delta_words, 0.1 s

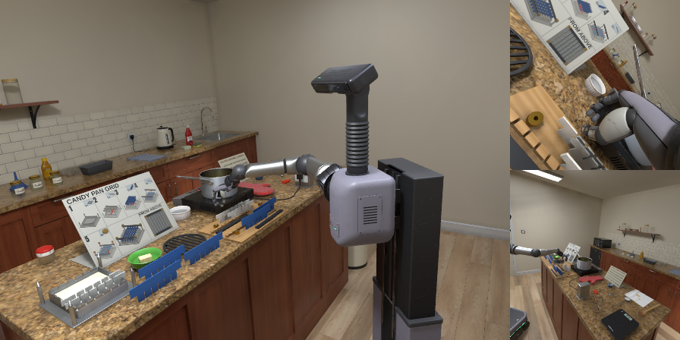R -208 554 1526, -13 99 8, -86 -15 49, 14, tips 12 26 104, 20 52 105, 5 52 105, -8 34 55. Base. Camera 657, -2 26 97, 100 8 0

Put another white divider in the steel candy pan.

R down 21 tipnear 1 close 1t500500500i500500500m500500500r500500499 B500500500
